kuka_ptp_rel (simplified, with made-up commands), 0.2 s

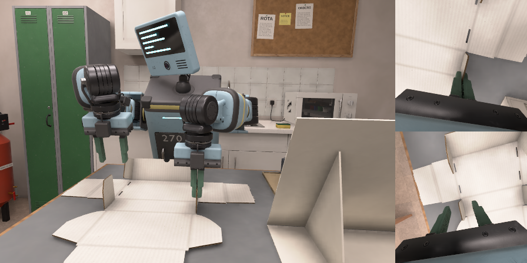R joints 134 8 -91 39 105 -111 33, 628 -133 123, -24 1 -97, 0 100 1, 50. L joints 129 3 -94 35 -81 96 -147, 672 95 53, -5 -1 -100, -1 100 -1, 2. Torso joints 330. Base. Camera 1279 123 300, -99 -5 -15, -5 100 2

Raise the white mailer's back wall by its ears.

R: PTP_REL {A1 -0.04, A2 0.05, A3 -0.01, A4 -0.10, A5 -0.01, A6 0.01, A7 -0.16}
L: PTP_REL {A1 1.17, A2 5.31, A3 -0.40, A4 12.47, A5 -2.12, A6 -4.30, A7 6.87}
L: GRIP(0.4)
